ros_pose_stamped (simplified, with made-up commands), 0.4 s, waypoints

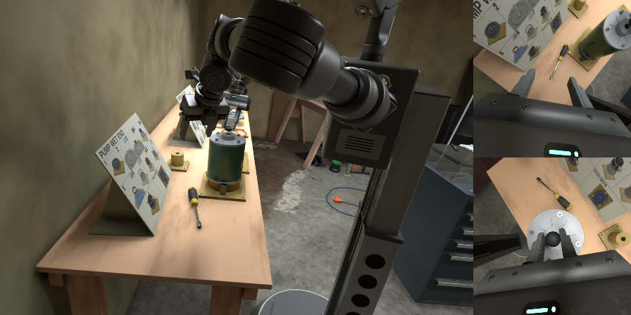R 479 -32 256, 3 47 -88, 100 -6 1, 28. L 476 284 318, 35 -35 -87, -71 -71 0, 65. Base. Camera 179 981 575, 23 -89 -39, -95 -29 10
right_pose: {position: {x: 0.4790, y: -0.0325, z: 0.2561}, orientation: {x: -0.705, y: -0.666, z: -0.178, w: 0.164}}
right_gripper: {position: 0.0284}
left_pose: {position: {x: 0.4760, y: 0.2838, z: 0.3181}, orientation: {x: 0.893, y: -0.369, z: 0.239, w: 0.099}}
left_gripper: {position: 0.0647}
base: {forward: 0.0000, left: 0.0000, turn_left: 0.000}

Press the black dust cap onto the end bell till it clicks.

right_pose: {position: {x: 0.4784, y: -0.0335, z: 0.2447}, orientation: {x: -0.706, y: -0.666, z: -0.178, w: 0.164}}
right_gripper: {position: 0.0191}
left_pose: {position: {x: 0.4759, y: 0.2839, z: 0.3180}, orientation: {x: 0.893, y: -0.369, z: 0.239, w: 0.099}}
base: {forward: 0.0001, left: 0.0000, turn_left: 0.000}
